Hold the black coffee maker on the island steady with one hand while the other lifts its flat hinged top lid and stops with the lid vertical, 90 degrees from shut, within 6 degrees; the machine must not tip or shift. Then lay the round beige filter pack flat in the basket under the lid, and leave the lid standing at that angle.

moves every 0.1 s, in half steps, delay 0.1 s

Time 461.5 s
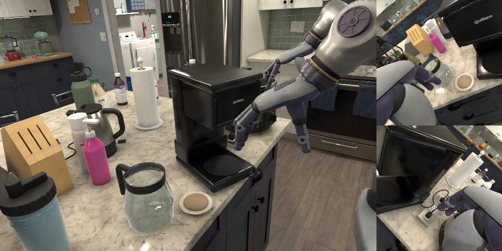C525 R585570466500600500408500539105t516488636i528615637m506616638r482616634 L544570368500600500592500461105t517512636i528385637m506384638r482384634

hold
Lt508496501i500496499m500499500
Lt540471501i501489495m500488499r500496499
Lt563438485i503473485m500473494r498484494
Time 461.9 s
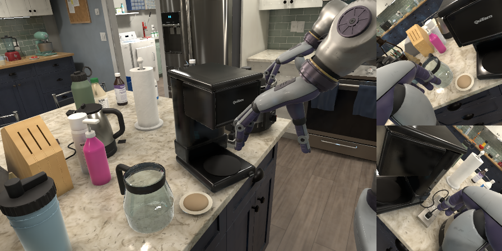C525 R585569466500600500408500539105t516488636i528615637m505616638r482616634 L544570368500600500592500461105t522509637i529383636m505384638r482384634

Lt554411463i504465476m500458482r497470485
Lt511406449i504470474m500461477r497470483
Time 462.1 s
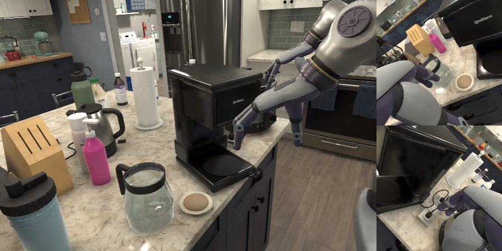C525 R585569466500600500408500539105t516488636i528615637m505616638r482616634 L544570368500600500592500461097t558485636i530372631m505371637r482378632

Lt483435461m500478485r498478484
Lm500491491r499488490
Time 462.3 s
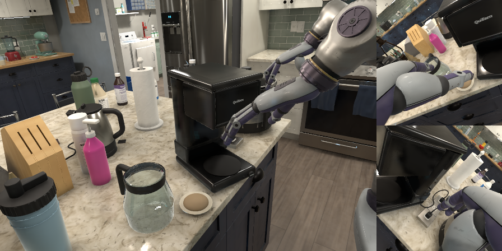C525 R585570466500600500408500539105t516488636i528615637m505616638r482616634 L544570368500600500592500461059t588421602i533348614m506342622r480356621

Lt487489495m500495494r499491491
Lt493496499r499494493
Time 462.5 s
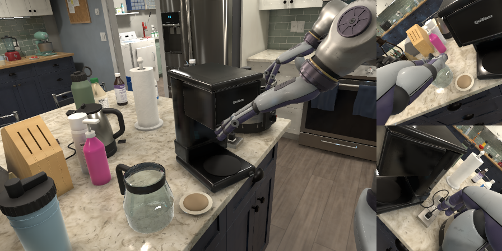C525 R585570466500600500408500539105t516488636i528615637m506616638r482616634 L544570368500600500592500461037t569391585i533342607m506334616r478346613

R498506493 L501502502501502502500t495497500i500500499
R494516482500502500500 L505502505503506503500t496498498
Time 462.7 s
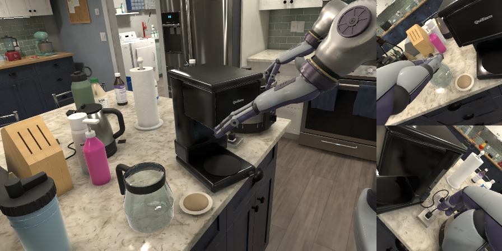C525 R585570466500600500408500539105t516488636i528615637m505616638r482616634 L544570368500600500592500461035t565388583i533342606m506331612r478341608

R491528471 L508504510505510505500t498499499
R488540460498504499500 L511508515506514508500t500499499
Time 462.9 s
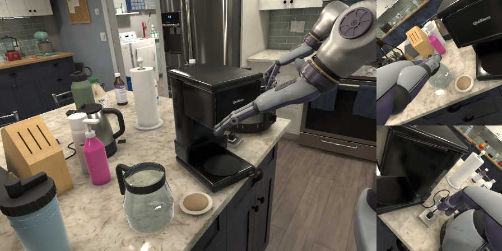C525 R584571464500600500408500539105t516488636i528615637m506616638r482616634 L544571369499600501591502460034t561386583i533341606m506330611r478340606

R484550448 L514510518508518510500
R481558437498504499500 L515510521511522513500
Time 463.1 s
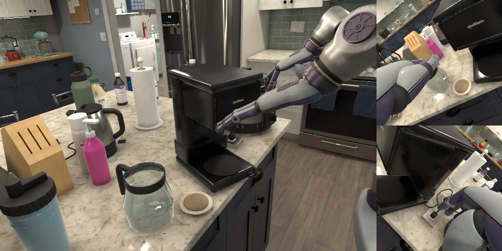C525 R582577458500600499409500541105t516488636i528615637m506616638r482616634 L546572371495600504588506453034t561386582i533341606m505330611r478340606

R481564431496506499500 L519512523513524514500
R479568429496506499500 L518514525513526514500
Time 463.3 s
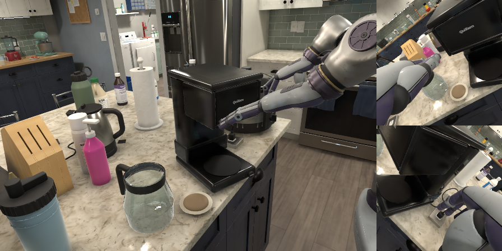C525 R581582453500600499409500542105t516488636i528615637m506616638r482616634 L547572373491599507585511448034t561386582i533341606m505330611r478340606

R479570429496506499500 L518514527513528514500
R477570428496506499500 L518512525515526514500
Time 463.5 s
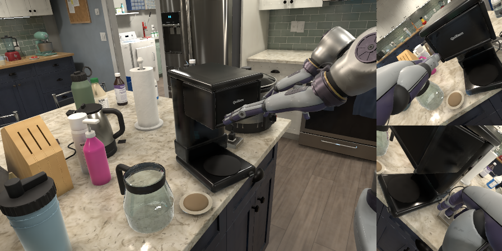C525 R578589445501600498410501544105t516488636i528615637m506616638r482616634 L549574376487598513578518441033t561386582i533341606m505330611r478340606

R477570428498506499500 L518514525515526514500
R477568430498506499500 L518514525513526514500
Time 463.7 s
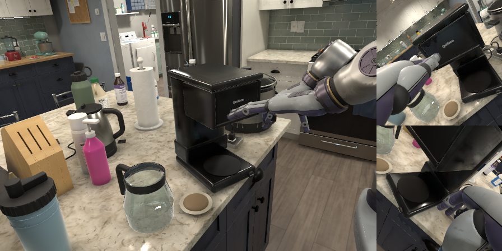C525 R576597437501600497411502546105t516488636i528615637m505616638r482616634 L551575379483597520571525434033t561386582i533341606m505330611r478340606

R466568446496506499500 L516514525513526514500
R452566469 L515512522511524513500
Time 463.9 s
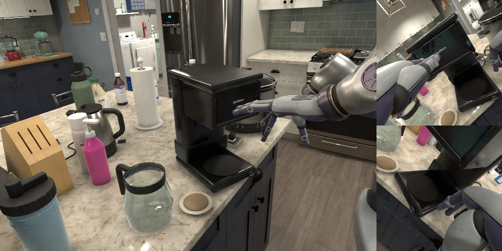C525 R573604429501600497412503548105t516488636i528615637m506616638r482616634 L552577382480595526562532429033t561386582i533341606m505330611r478340606

R445558488 L505508528510518509500
R451548500 L492500537507510504500
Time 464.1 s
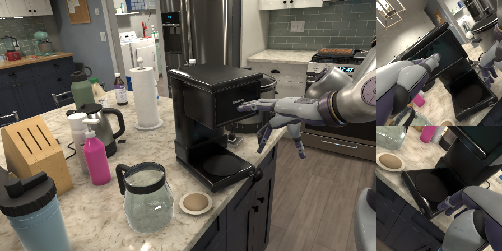C525 R568612425502600496413504549105t516488636i528615637m506616638r482616634 L554578385478592532553539425033t561386582i533341606m505330611r478340606

R464538505 L485496535503504503500
R483530504 L485494527
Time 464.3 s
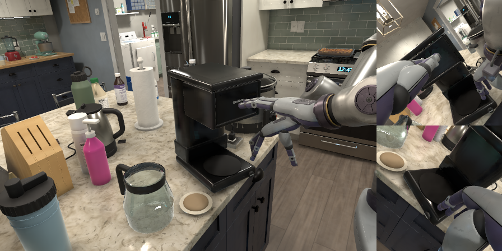C525 R562618425502600495413504549105t516488636i528615637m505616638r482616634 L553578390477591536549542424033t561386582i533341606m506330611r478340606

R496520501 L492496516500502500500
L496498507
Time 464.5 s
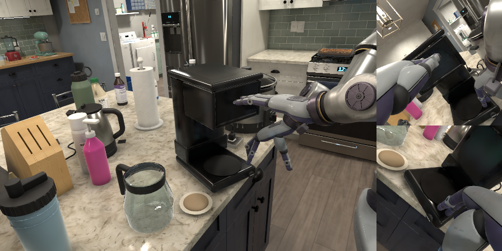C525 R561621425502600495413504549105t516488636i528615637m505616638r482616634 L552577392477591536549543424033t561386582i533341606m505330611r478340606

hold
hold
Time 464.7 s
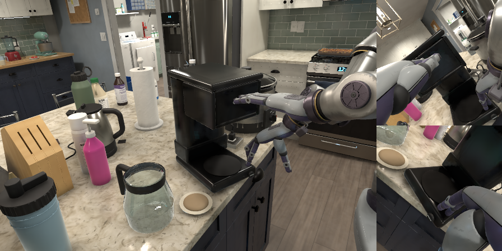C525 R560622425502600495413504549105t516488636i528615637m506616638r482616634 L551577393478591536548542423033t561386582i533341606m506330611r478340606

R500500500 L499502502
R498504499500502500500 L494498507
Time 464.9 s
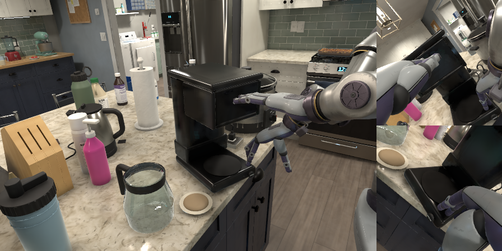C525 R560622425501600495413504549105t516488636i528615637m505616638r482616634 L551577393478591536548542423033t561386582i533341606m505330611r478340606

R498508499 L486496513
R502510501 L483494516
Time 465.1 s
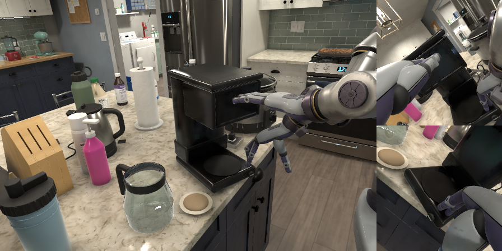C525 R560622425501600495413504550105t516488636i528615637m505616638r482616634 L550577394478591536548542423033t561386582i533341606m506330611r478340606

R506510502 L486492515
R508510500 L489490510
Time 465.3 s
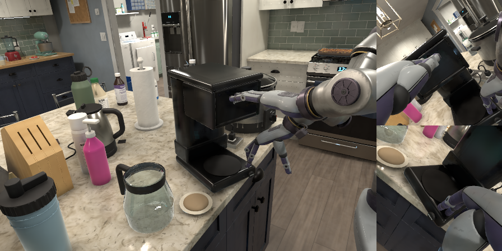C525 R561623425501600495413504550105t516488636i528615637m505616638r482616634 L548576396478591536548542423033t561386582i533341606m506330611r478340606

R508510500 L494484507
L499476504
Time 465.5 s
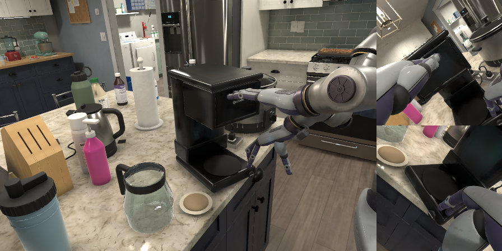C525 R561624425501600496413503550105t516488636i528615637m505617637r482616634 L547575397478591536548542423033t561386582i533341606m505330611r478340606

L499472502
Rm500497501 L497468503
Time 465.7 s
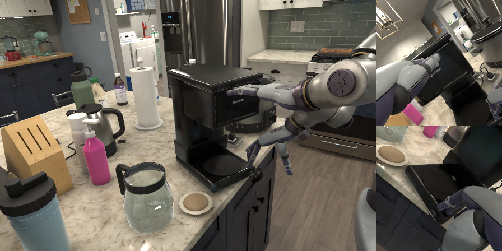C525 R562624425500600496413502550105t516488636i528615637m505618637r482616634 L547572397478591536548542423033t561386582i533341606m506330611r478340606

Rm500496501 L494466507502500501500
Rm500495501 L493470511507500504500m500499499
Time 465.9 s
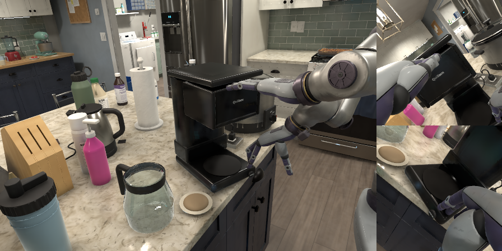C525 R562624425500600496413502550105t516488636i528615637m505619637r482616634 L547569398478591536548542423033t561386582i533341606m505331612r478340606

L492470514513500507500
Rm500494502 L490458516514500510500
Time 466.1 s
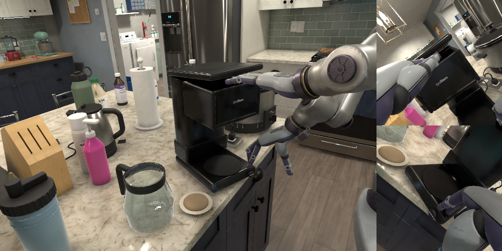C525 R562624425500600496413502550105t516488636i528615637m505618637r482616634 L546565399476589539547546425033t561386582i533341606m506331612r478340606

L486440521514500510500m500498498
Rm500494502 L479426532514500508500
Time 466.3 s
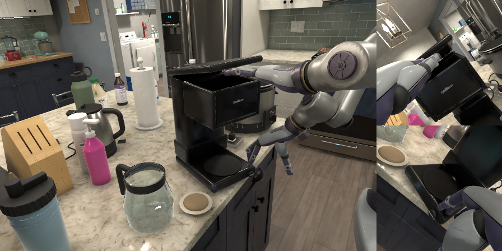C525 R562624425500600496413502550105t516488636i528615637m505618637r482616634 L545560401473586543546551427033t561386582i533341606m506331612r478340606

Rm500494501 L473420541514500508500m500498497
Rm500494501 L468424552513500507500m500498497
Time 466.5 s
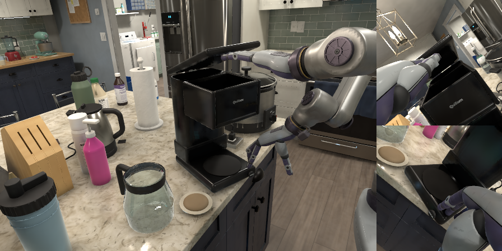C525 R561624425500600496413502550105t516488636i528615637m505617638r482616634 L542551405471583548544556430033t561386582i533341606m506330612r478340606

Rm500493501 L464428559513500507500
L459434564511500507500
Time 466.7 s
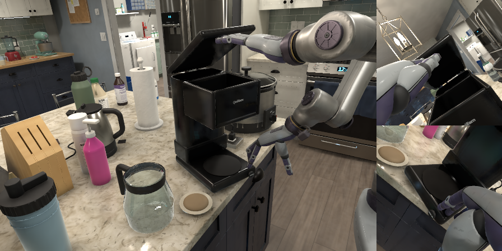C525 R561624425500600496413502550105t516488636i528615637m505617638r482616634 L538543411468580551543560432034t561386582i533341606m505330611r478340606

L456436567511500507500
L455442571513500507500
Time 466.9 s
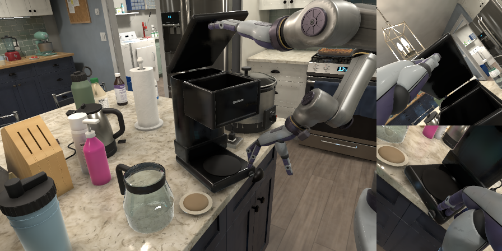C525 R562624425500600496413502550105t516488636i528615637m505616638r482616634 L534536419467577554541564435034t561386582i533341606m505329610r478340606

L454448573512500509500
L451458578510500509500
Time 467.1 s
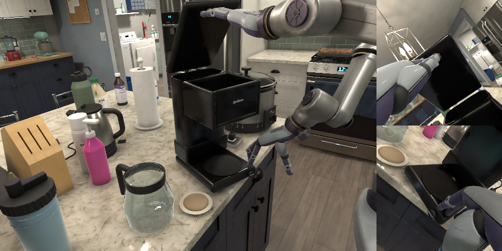C525 R562624425500600496413502550105t516488636i528615637m505615638r482616634 L527528429464573558539568438034t561386582i533341606m506329610r478340606

L448464582511500507500
L449474578509500504500m500499500
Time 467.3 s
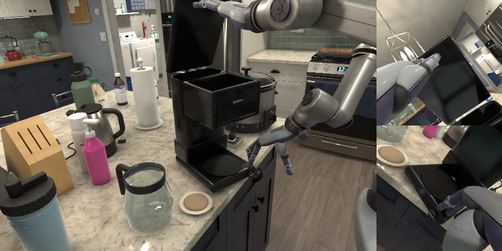C525 R561624425500600496413502550105t516488636i528615637m505615638r482616634 L523525436463571560537570440034t561386582i533341606m505329609r478340606

L453480570509498506500m500500501
L459488562509498506500
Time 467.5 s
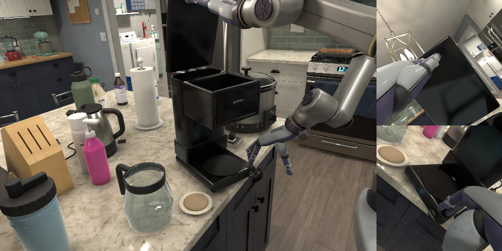C525 R561624425500600496413502550105t516488636i528615637m505615638r482616634 L518522444462569562536573442034t561386582i533341606m505328609r478340606

R502506499m500496501 L465492555507500504500m500501501
L472498542505500503500m500502502
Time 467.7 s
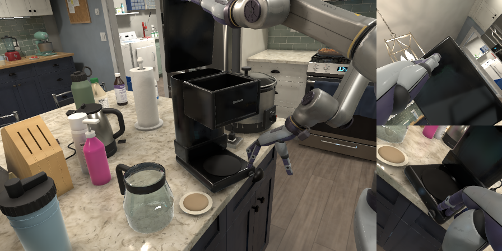C525 R562624425500600496413502550105t516488636i528615637m506615638r482616634 L513521452460566564535575444034t561386582i533341606m505329610r478340606

L482498528m500501501
L490498514m500500499
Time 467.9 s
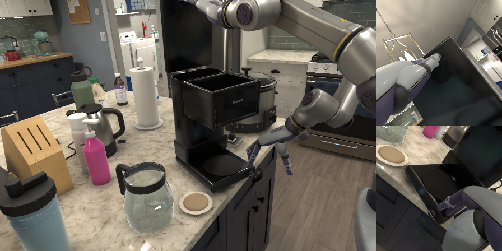C525 R562624425500600496413502550105t516488636i528615637m505616638r482616634 L511521455459565565534576445034t561386582i533341606m506330611r478340606

L499502504m500499499
L507502489
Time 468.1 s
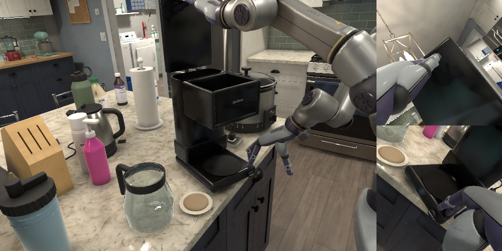C525 R562624425500600496413502550105t516488636i528615637m505616638r482616634 L510521456459564565534576445034t561386582i533341606m505330610r478340606

L514504477
L522504464499500498500m500501501
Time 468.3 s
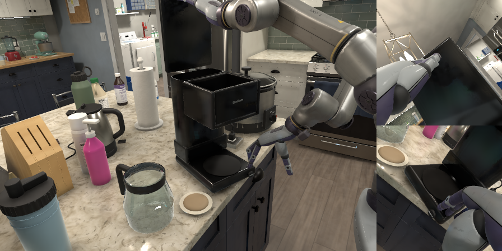C525 R562624425500600496413502550105t516488636i528615637m505616638r482616634 L511521454459564565534576446034t561386582i533341606m505329610r478340606

L525508459497500497500
L524508465
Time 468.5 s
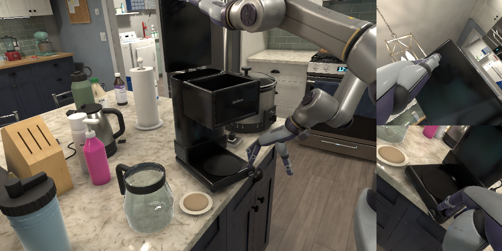C525 R562624425500600496413502550105t516488636i528615637m506616638r482616634 L514522450460565564535576445034t561386582i533341606m506330611r478340606

L517506475498500499500
L507502487
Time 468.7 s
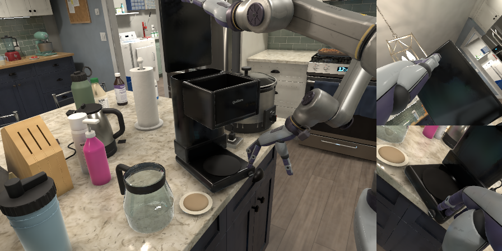C525 R562624425500600496413502550105t516488636i528615637m506616638r482616634 L516523446460566564535575445033t561386582i533341606m506330611r478340606

hold
hold
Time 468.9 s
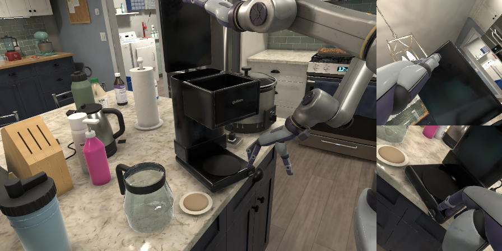C525 R562624425500600496413502550105t516488636i528615637m506616638r482616634 L517523445460566564535575444033t561386582i533341606m506330611r478340606

hold
Lt504502501i500502502m500501501
Lt520520512i499511512m500516515r501507508
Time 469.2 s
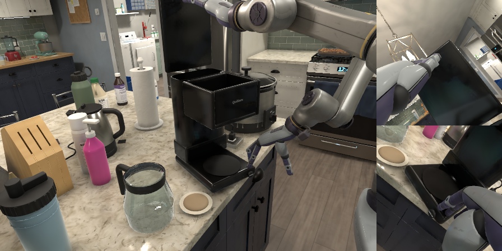C525 R562624425500600496413502550105t516488636i528615637m506616638r482616634 L517523445460566564535575444033t561386582i533341606m505330611r478340606

Rm500496500 Lt523551532i497524522m500575530r505548529
Lt499581548i496532524m500611508r510602516
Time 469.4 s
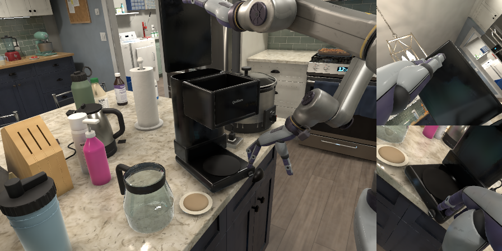C525 R562624425500600496413502550105t516488636i528615637m506616638r482616634 L517523445460566564535575444035t574396589i533348613m505341622r478345611

Lt453597543i497530518m500605475r510611480
Rm500496501 Lt437578523i498522511m500558465r506577456
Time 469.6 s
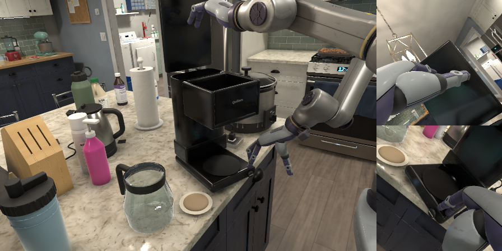C525 R562624425500600496413502550105t516488636i528615637m506615637r482616634 L517523445460566564535575444036t578449623i530370630m505424636r485417634

Lt455540506i499511505
L500500500t482520497m500507490r500507489
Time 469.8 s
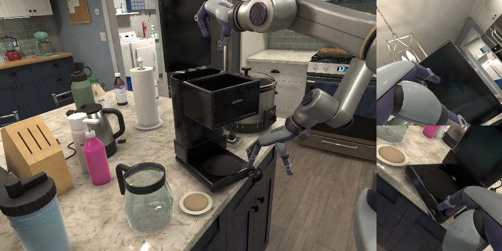C525 R562624425500600496413502550105t516488636i528615637m505616637r482616634 L517523445460566564535575444063t532500639i529383637m506458609r489465599

Lt490508497m500504492r500502493
Lt493505498m500503493
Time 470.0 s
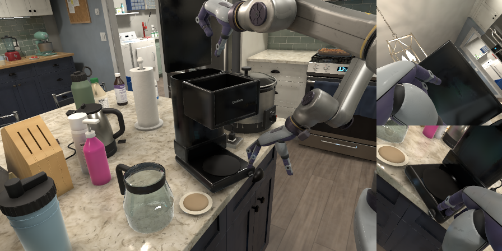C525 R562624425500600496413502550105t516488636i528615637m505616637r482616634 L517523446460566564535575444069t523509637i528385637m506462605r489468593

Lr500501496
hold
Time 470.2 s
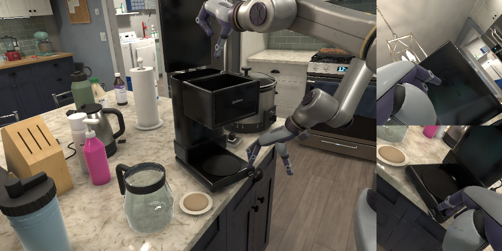C525 R562624425500600496413502550105t516488636i528615637m505616637r482616634 L517523445460566564535575444071t517512635i528385637m505463600r489469589

R498498501 L498504491496502499500m500500499
R491486502m500496502 L492510473492502500500
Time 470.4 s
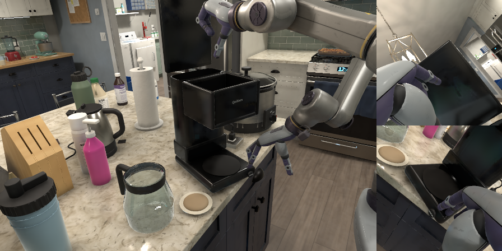C525 R562624425500600496413502550105t516488636i528615637m506615638r482616634 L517523445460566563535575444071t517512636i528385637m506464599r489469588

R498470499m500499501 L487518453487502501500
R517456498m500503500 L484526436484504500500
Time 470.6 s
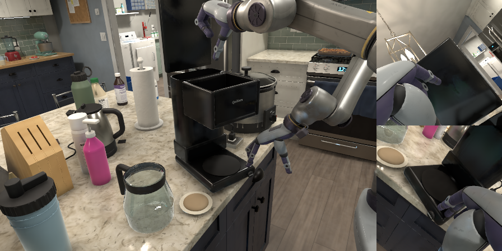C525 R561621425501600495413503550105t516488636i528615637m505612639r482616634 L515525440461569560535572440071t517512636i528385637m505464599r489469588

R537444501500498500500m500503499 L481532421480506499500
R552438507m500503499 L479536412477506500500
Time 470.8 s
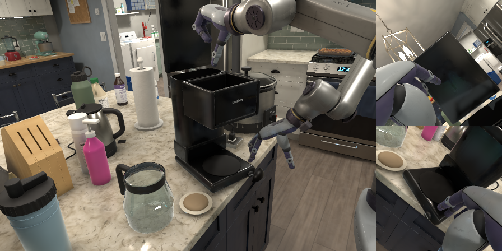C525 R564617425501600495413503550105t516488636i528615637m506614639r482616634 L513528433462573557534569436071t517512636i528385637m506464599r489469588

R556436525500498500500 L478538410475506500500
R550438546502496501500 L476538409473506499500
